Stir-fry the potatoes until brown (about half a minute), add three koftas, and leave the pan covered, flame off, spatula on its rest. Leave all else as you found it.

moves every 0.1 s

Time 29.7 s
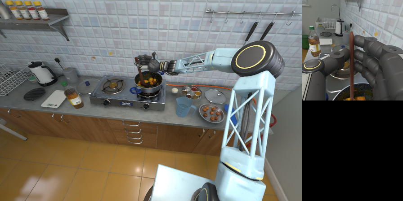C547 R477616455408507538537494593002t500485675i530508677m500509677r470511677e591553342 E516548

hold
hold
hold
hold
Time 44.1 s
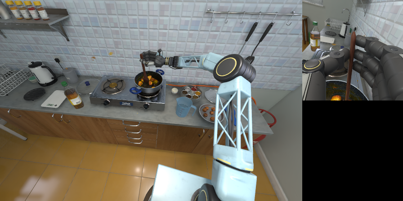C547 R487618471403503523522481596002t500484675i530510678m500509677r470508677e586570355 E516548

R538501500i500483492
R537499491501503500500e519487487
R533499483499503500500
R527498475498502500500
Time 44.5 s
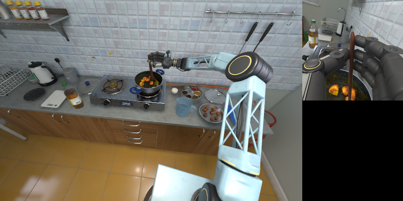C547 R502618467404502528527481595001t500485675i530509677m500509677r470510678e595565349 E516548

R519498469497502500500
R511498467496502501500
R500498465495502501500i500486494r500484493
R491498467494502501500
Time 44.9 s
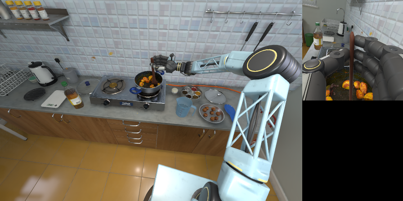C547 R505617453405503531531488594002t500485675i530508677m500509677r470510678e602555340 E516548

R481498470495502501500
R474499475495502502500
R467499483496501502500
R463499491496501501500
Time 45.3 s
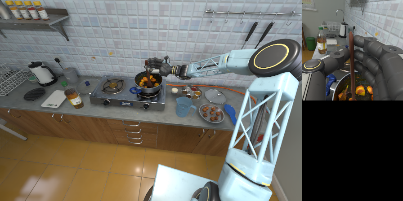C547 R493616444406502534534494594002t500485675i530507677m500509677r470512679e601549335 E516548

R461500501497502500500i500488494r500482491e481499508
R462500509e480503512
R466500518500502500500e481510516
R472500523501503500500e484513516
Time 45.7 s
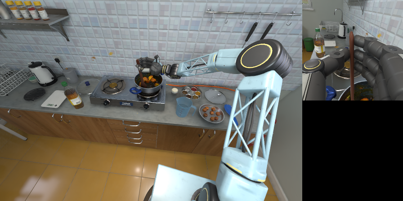C547 R478617449407503536536494593002t500485675i530508677m500509677r470511678e593550340 E516548

R484499516e490509510
Re496503504
hold
R501500500
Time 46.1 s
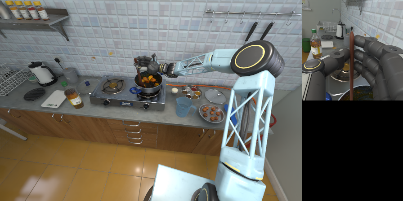C547 R475616452407503538537494593002t500485675i530508677m500509677r470511678e590552342 E516548

hold
hold
hold
hold
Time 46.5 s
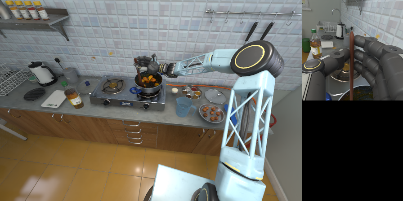C547 R475617452407503538537494593002t500485675i530508677m500509677r470511678e590552342 E516548

hold
hold
hold
hold
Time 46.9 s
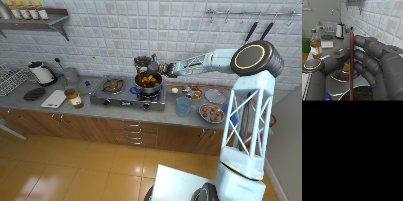C547 R475617452407503538538494593002t500485675i530508677m500509677r470511678e590552342 E516548

hold
hold
hold
hold
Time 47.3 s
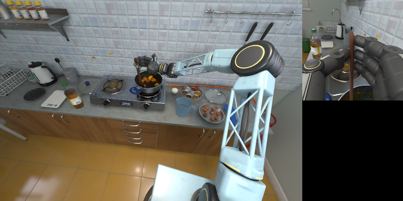C547 R475617452407503538538494593002t500485675i530508677m500509677r470511678e590552342 E516548

hold
hold
hold
hold
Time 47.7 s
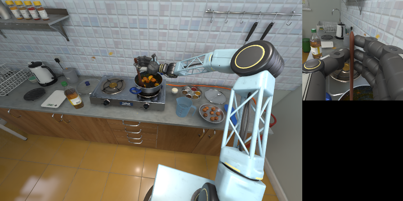C547 R475617452407503538538494593002t500485675i530508677m500509677r470511678e590552342 E516548

hold
hold
hold
hold
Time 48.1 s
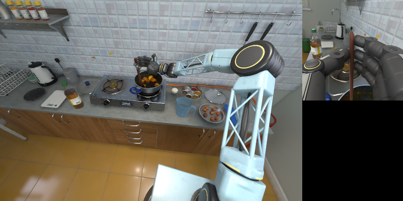C547 R475617452407503538538494593002t500485675i530508677m500509677r470511678e590552342 E516548

hold
hold
hold
hold
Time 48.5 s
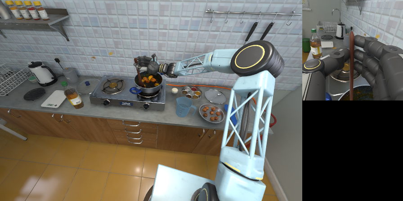C547 R475617452407503538538494593002t500485675i530508677m500509677r470511678e590552342 E516548

R496500515502501499500
R493500530504502499500
R497502536505502498500
R507502534505502498500t500526486r500485493
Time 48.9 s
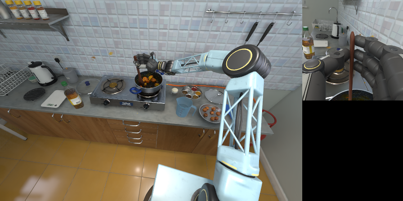C548 R474617463408503540539488591002t500485675i530509677m500509677r470510677e587557347 E516548

R518500529505503498500
R525501525505503498500
R531501517505502498500i500484493r500487495
R536501509504502498500
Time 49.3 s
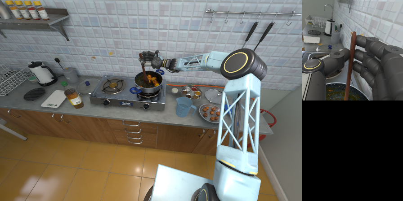C547 R485618473409503542541482589002t500485675i530511678m500509677r470508677e589562350 E516548

R538501499503502498500
R537500491502502499500i500481492r500489495
R533500481501502500500
R527499475499502500500e516480479
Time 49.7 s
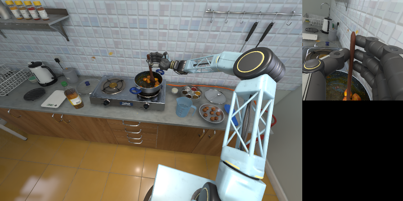C547 R500618467411503546544481588001t500485675i530509677m500509677r470509678e597559344 E516548

R519498468498501500500
R511498465497501501500i500485493r500485493
R501498465495501502500
R492498466495501502500
